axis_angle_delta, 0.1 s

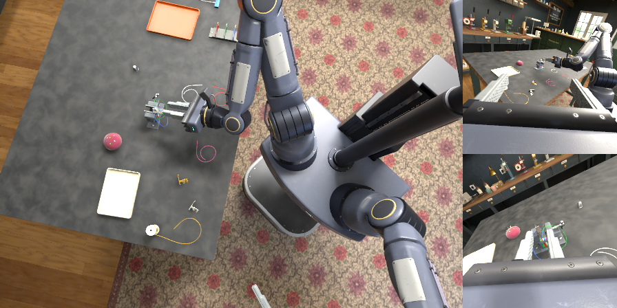R 291 -489 105, 50 -82 -27, -86 -42 -29, 23. L 509 23 235, -24 -97 -7, -96 23 13, 110. Camera 374 -132 960, -14 -14 -98, -72 69 1

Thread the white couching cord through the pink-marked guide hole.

right position: 0.0 0.2 0.6; rotation: 0.80 0.52 0.30 6.7; gripper: 1.0
left position: 0.1 0.0 0.0; rotation: 0.75 0.24 0.62 0.1
